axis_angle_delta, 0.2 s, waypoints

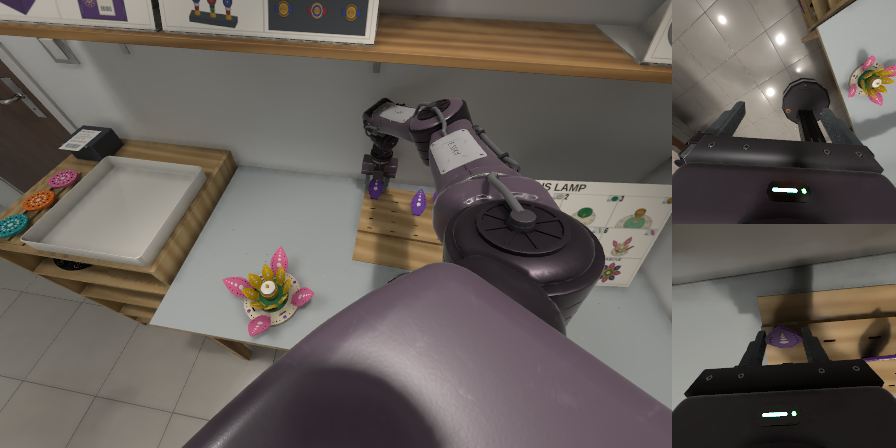R 468 -617 48, 0 0 -100, -83 -55 0, 50. L 428 278 422, 0 0 -100, 0 -100 0, 110. Base. Head -45 54. Camera 108 -54 715, 42 -42 -81, -71 -71 0

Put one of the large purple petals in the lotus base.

right position: 0.0 0.0 0.1; rotation: -0.66 -0.49 0.56 1.0; gripper: 4.1
left position: 0.0 0.1 0.0; rotation: -0.67 -0.74 0.07 0.1
base: 0.0 0.0 0.0
head: 0.1 0.0
